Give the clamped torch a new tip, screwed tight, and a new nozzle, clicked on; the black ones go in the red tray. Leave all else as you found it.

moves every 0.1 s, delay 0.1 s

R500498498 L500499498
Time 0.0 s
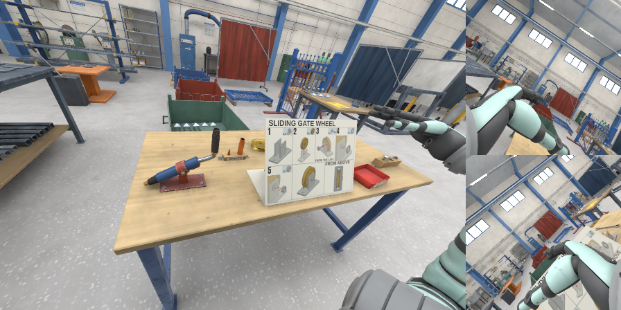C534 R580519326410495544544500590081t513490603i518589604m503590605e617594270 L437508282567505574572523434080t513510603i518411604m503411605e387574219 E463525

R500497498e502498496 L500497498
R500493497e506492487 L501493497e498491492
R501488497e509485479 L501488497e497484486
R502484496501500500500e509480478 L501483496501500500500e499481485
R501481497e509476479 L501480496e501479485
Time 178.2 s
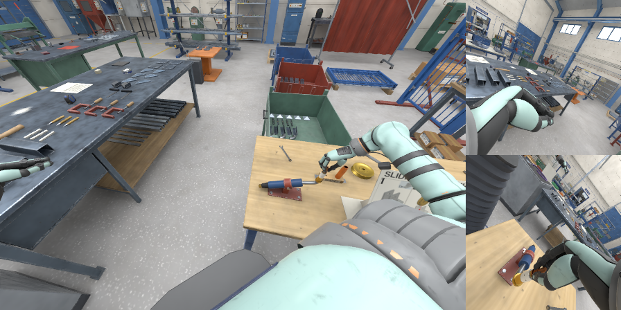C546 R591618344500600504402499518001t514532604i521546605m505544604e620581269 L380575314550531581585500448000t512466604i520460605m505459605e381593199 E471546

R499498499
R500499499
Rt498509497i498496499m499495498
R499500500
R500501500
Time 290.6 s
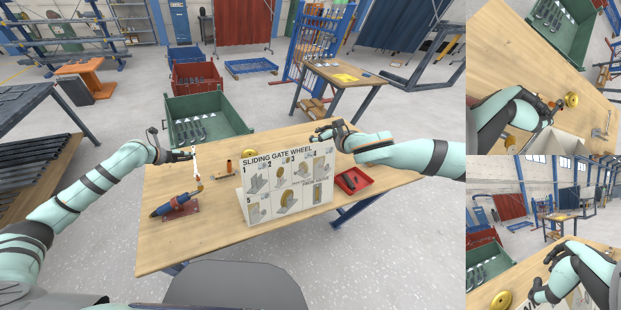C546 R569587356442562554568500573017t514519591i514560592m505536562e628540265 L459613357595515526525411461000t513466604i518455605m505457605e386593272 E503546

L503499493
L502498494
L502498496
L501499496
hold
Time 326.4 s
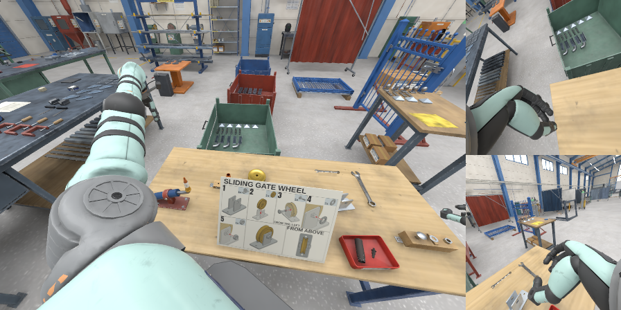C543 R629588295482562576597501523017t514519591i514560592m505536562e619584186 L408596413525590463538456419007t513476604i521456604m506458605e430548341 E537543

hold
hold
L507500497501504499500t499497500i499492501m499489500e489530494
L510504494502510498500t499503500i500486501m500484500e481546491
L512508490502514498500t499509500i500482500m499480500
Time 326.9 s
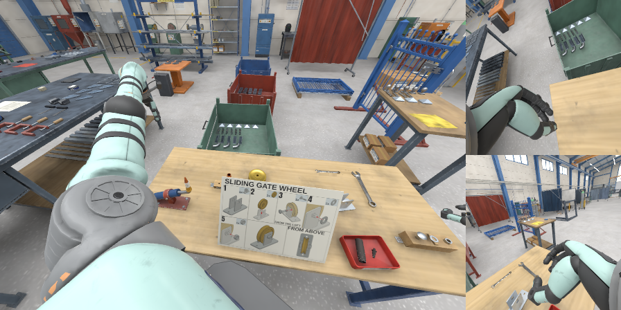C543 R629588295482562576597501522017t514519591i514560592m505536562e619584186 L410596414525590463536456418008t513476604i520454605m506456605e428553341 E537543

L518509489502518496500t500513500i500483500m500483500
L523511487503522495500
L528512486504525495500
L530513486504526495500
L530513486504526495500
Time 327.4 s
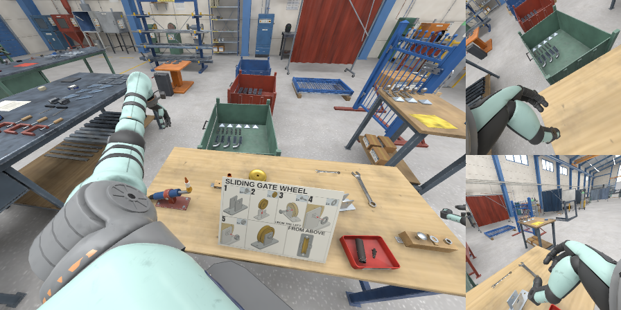C543 R629588295482562576597500522017t514519591i514560591m505536562e620585186 L421603408516591461500460408042t513488604i520433605m506433605e423573335 E537543

L529514486504526495500t500501500
L528514486504527495500
L528514486503527494500
L529513486503527494500
L529513486504526495500
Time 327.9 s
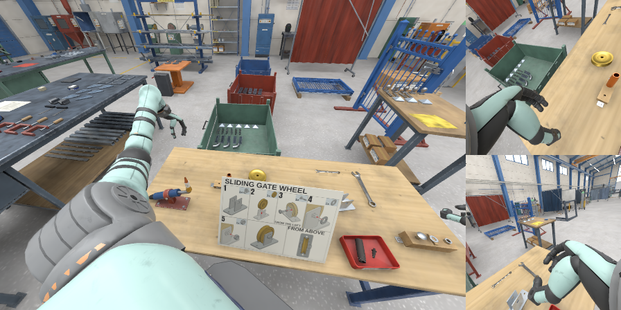C543 R629588296482562576597500522017t514519591i514560592m505536562e620585186 L436611401504593463452469418043t513489604i520432605m506433605e425586331 E537543

L529514486504526495500
L529513486504526495500
L528513486504526495500
L528513486503526495500
L528513487503526495500
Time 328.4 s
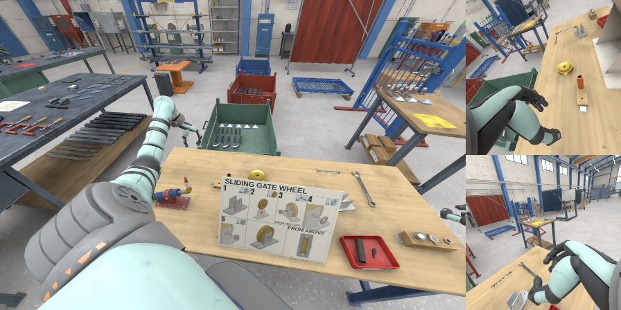C543 R629588296482562576597500522017t514519591i514560591m505536562e620585186 L452620395495595470415481451043t513489604i520432605m506433605e431594329 E537543

L528514486504526495500e519510500
L527514486504526495500e520510499
L527513486504526495500e519508500
L527513486504526495500e517506500
L527513486504526495500e512503501
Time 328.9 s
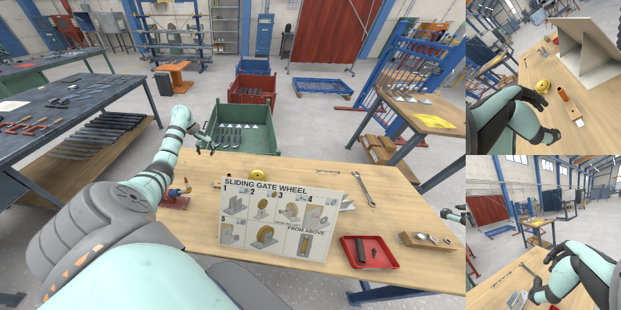C543 R629588295482562576597500522017t514519591i514560591m505536562e620585186 L467628388492598481400491498043t513489604i520432605m506433605e440599328 E537543

L527513486504526496500e512502501
L527513486504525496500e515502502
L527513486503525495500e515501502
L526513487504525495500e514499503
L525513487504524495500e513499502
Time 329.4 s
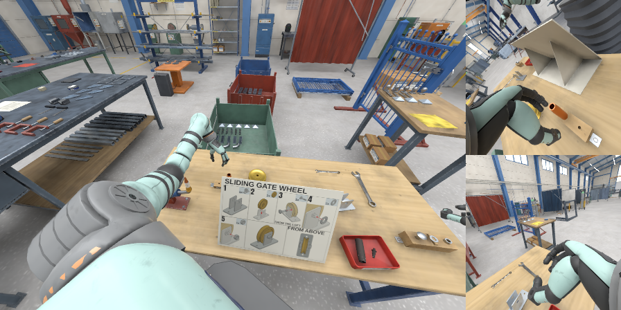C543 R629588295482562576597500522017t514519591i514560592m505536562e620585186 L483637381494600493412498547043t513489604i520432605m506433605e448600329 E537543

L521510489503521496500
L516508491502517497500
L512505493502512498500
L508502495502507498500
L503501497501504499500e500498502
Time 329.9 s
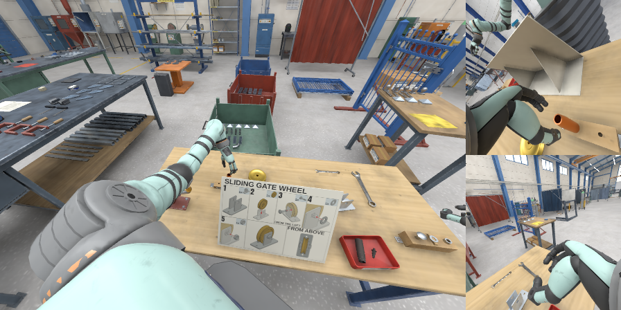C543 R629588295482562576597501522017t514519591i514560592m505536562e619585186 L494643376499600500434500575043t513489604i520432605m506433605e455600329 E537543

L500500498
hold
hold
hold
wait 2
L498498499
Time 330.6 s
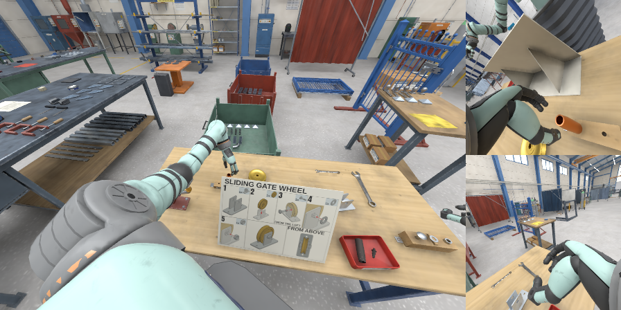C543 R629588295482562576597500522017t514519591i514560592m505536562e619585186 L495644376500600500437499578043t513489604i520432605m506433605e454600330 E537543

hold
hold
hold
L498511497
L498524496
L498527496
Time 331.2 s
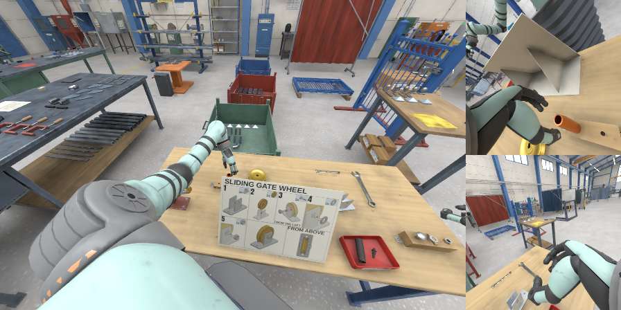C543 R629588295482562576597500522017t514519591i514560592m505536562e619585186 L495646375500600500437499578043t513489604i520432605m506433605e455601329 E537543

L499525498
L500524499
L500524499
L499522499
L499518499
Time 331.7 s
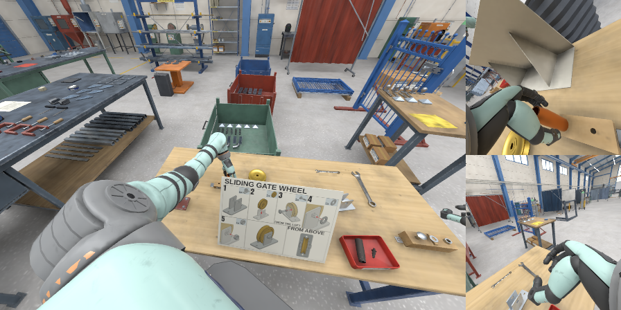C543 R629588295482562576597500522017t514519591i514560592m505536562e619585186 L494661375500600500437500578044t513489604i520432605m506433605e460601328 E537543

L499510499
hold
hold
hold
Lt500497500i500503500m500502500
Lt500495500i500505500m500504500
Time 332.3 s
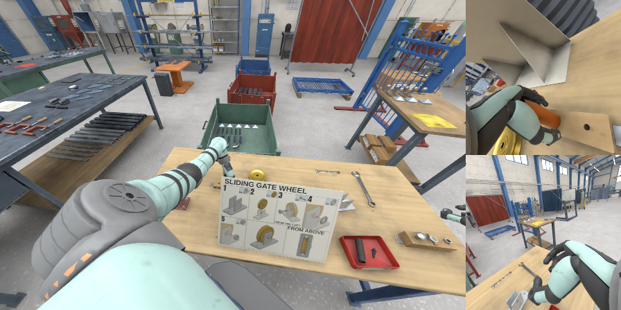C543 R629588295482562576597500522017t514519591i514560591m505536562e619585186 L494667375500600500437499578043t513489604i520432605m506433605e462600330 E537543

Lt500495500i500505500m500504500
Lt500495500i500505500m500504500
Lt500496500i500505500m500504500
Lt500496500i500505500m500504500
Lt500496500i500505500m500504500
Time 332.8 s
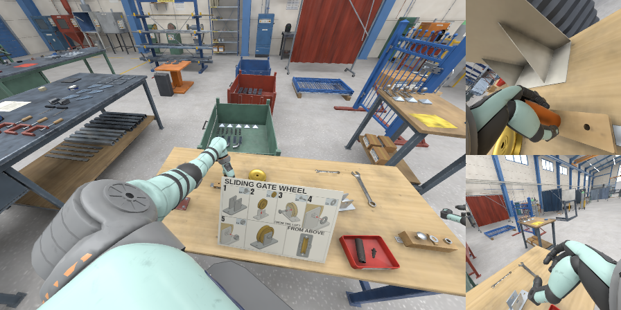C543 R629588295482562576597501522017t514519591i514560591m505536562e619585186 L494667375500600500437499578030t513482604i520440605m506439605e462600329 E537543

Lt500496500i500505500m500504500
Lt500496500i500505500m500504500
Lt500496500i500505500m500504500
Lt500501500i499500500m500504501
Lt500498499i499502499m500499500
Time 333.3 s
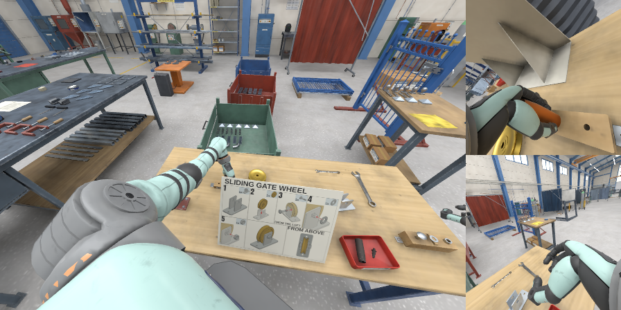C543 R629588295482562576597500522017t514519591i514560591m505536562e619585186 L494667375500600500437499578021t513479605i521446606m506444605e462600329 E537543

Lt501490498i499505499m500502499
Lt501482495i499508498m500505497
Lt501484496
Li499509498m499507498
Li499509497
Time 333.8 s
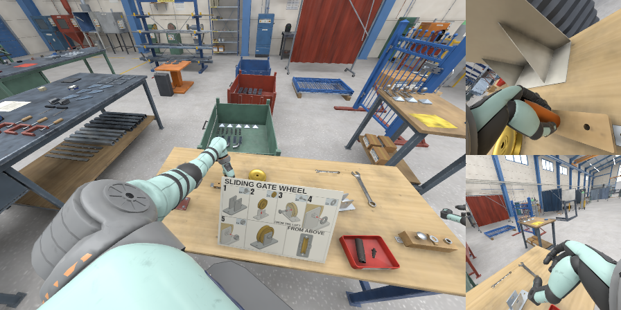C543 R629588295482562576597501522017t514519591i514560592m505536562e619585186 L494667375500600500437499578019t513477604i520446606m506445605e462600329 E537543

hold
hold
L500492499
L500484499
L499476499
L499468498t502485496
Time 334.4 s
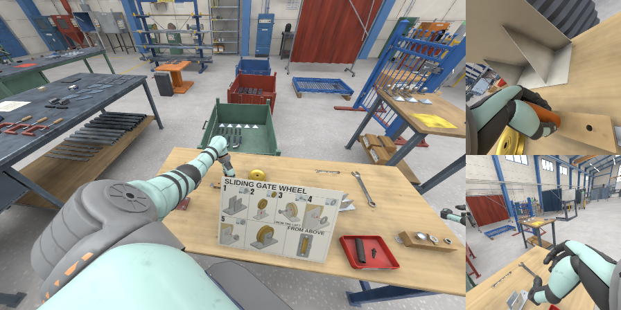C543 R629588295482562576597501522017t514519591i514560591m505536562e619585186 L494664375500600501437499578018t512477604i521447605m505445605e461601328 E537543

L499459498t502483495i498509498m500507497
L498453498t502481494i498510497m500508496
L495450498500497500500t502480493m500509496e474490507
L491451496499493500500e464486508
L484458491499489499500
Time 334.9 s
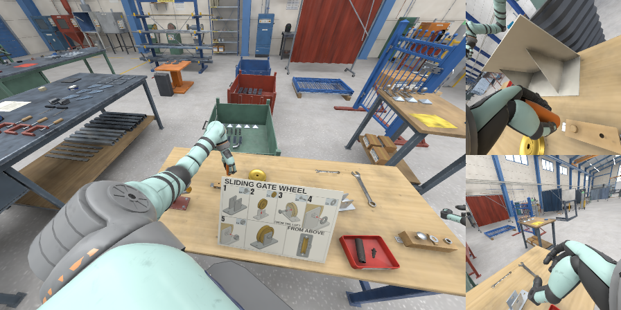C543 R629588295482562576597501522017t514519591i514560591m505536562e619585186 L493641374499600502435498576017t513477604i520447606m505446605e450601329 E537543

L478467486499486499500
L470476482499482499500
L463482478499478499500
L459483476499476499500e453505467
L459483476499475499500e457504464
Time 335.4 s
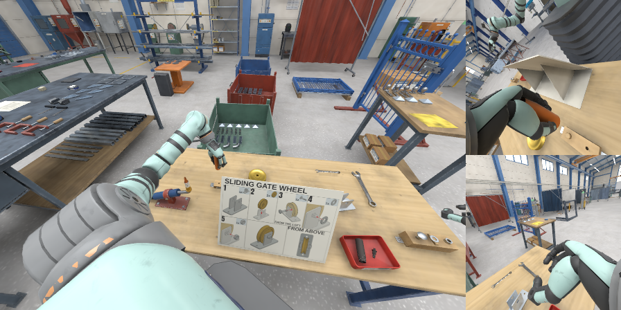C543 R629587295482562576597501523017t514519591i514560591m505536562e620584186 L480625366500600501416499554017t513476604i521447606m505446605e425599321 E537543

L460480477499475500500e459499464
L462477478499476500500e462495465
L466477480499479500500e468492468
L471480483499482500500
L476484487499485500500
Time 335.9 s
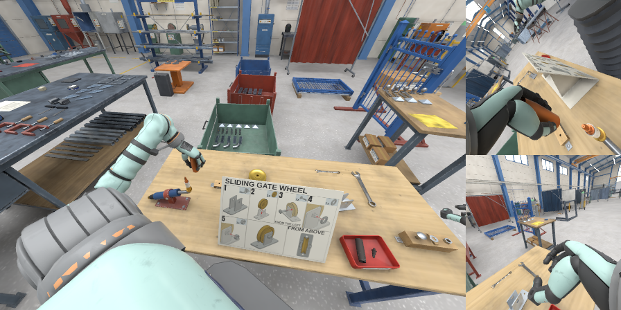C543 R629588296482562576597500523017t514519591i514560592m505536562e620585186 L459614354500600501401500512017t513476604i521447606m505446605e404599302 E537543

L482490490499489500500
L489499494500493500500
L495506497500497500500
L499505498
L500501499
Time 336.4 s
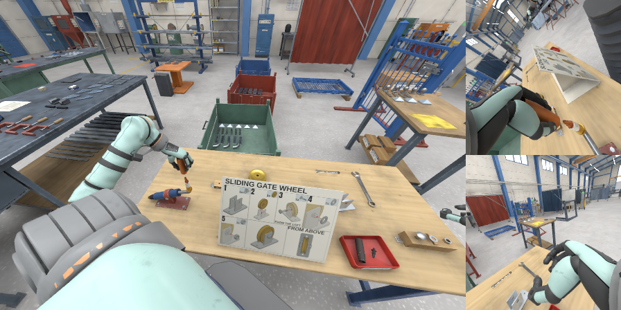C543 R629588296482562576597500522017t514519591i514560592m505536562e620585187 L451612350500600500400500493017t513476604i521447606m505446605e398599292 E537543

hold
hold
hold
L500507496498500499500i498511496
L501516494497500499500
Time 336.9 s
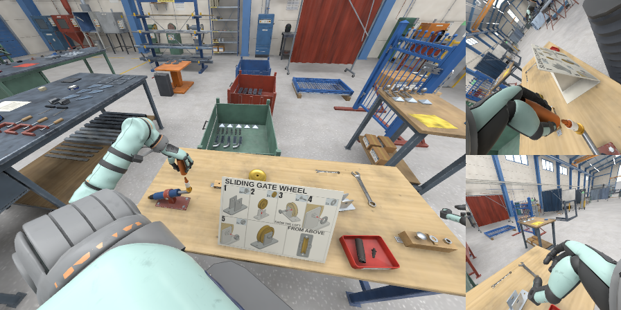C543 R629588296482562576597500522017t514519591i514560592m505536562e620585186 L451613350500600500400500493017t513476604i521447606m505446605e398599292 E537543

L501519495498500499500e509515492
L500519498
L500515499
L500510499
L500508499
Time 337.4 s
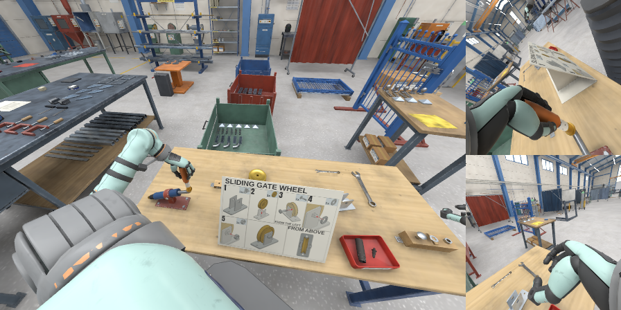C543 R629588296482562576597500522017t514519591i514560591m505536562e620585186 L451623348502600496400502493017t512476604i521447605m505446605e402605288 E537543

L500508499
L500509499
L500510499
L500506499
hold
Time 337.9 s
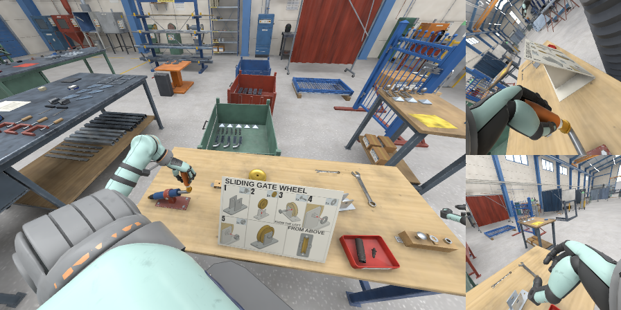C543 R629588296482562576597500522017t514519591i514560592m505536562e620585186 L451629348502600497400501493017t512476604i521447605m505446605e405608286 E537543

L500498499
hold
L500499499
L500503499e505505498
L500507499
L500509499
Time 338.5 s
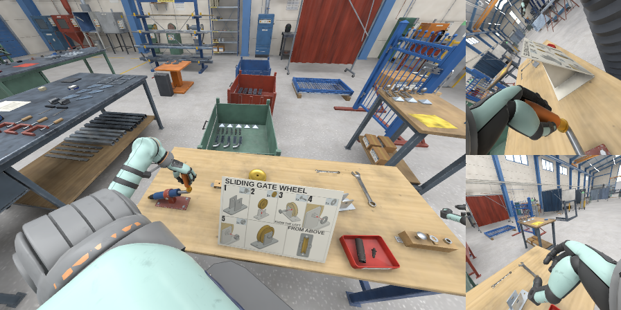C543 R629588296482562576597500522017t514519591i514560592m505536562e620585186 L451632348502600497400501493017t512477604i521447605m505446605e406610285 E537543

L500510499
L500510499
L499511499
L499511499
L499512500
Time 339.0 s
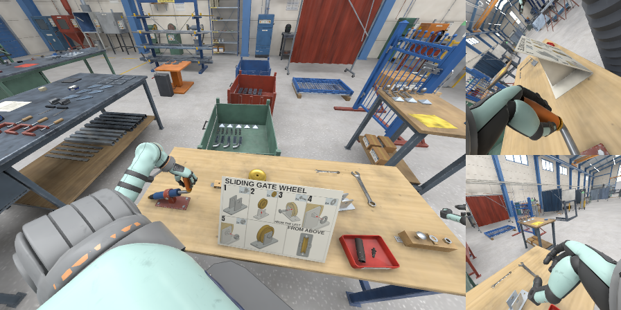C543 R629588296482562576597500522017t514519591i514560592m505536562e620585187 L451637348502600497400502493017t512477604i521448605m505446604e409613284 E537543

L499510500
hold
hold
L499504500
hold
